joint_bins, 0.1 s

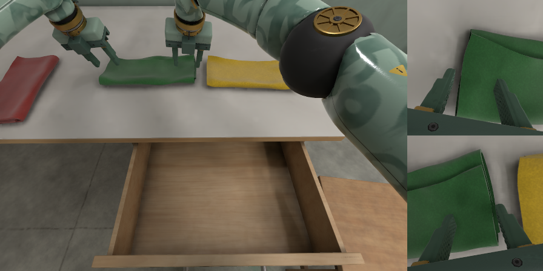R joints 115 -14 -106 25 -101 84 -166, 731 48 846, 28 12 -95, 4 -99 -11, 53. L joints 101 37 -68 65 106 -100 56, 732 288 847, 30 -11 -95, -2 -99 11, 53. Torso joints 145. Base. Head 0 54. Camera 234 0 1164, 58 0 -81, 0 -100 0

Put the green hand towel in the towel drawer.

128 128 128 127 128 128 128 123 128 128 128 128 128 128 128 122 128 128 128 128 128 128
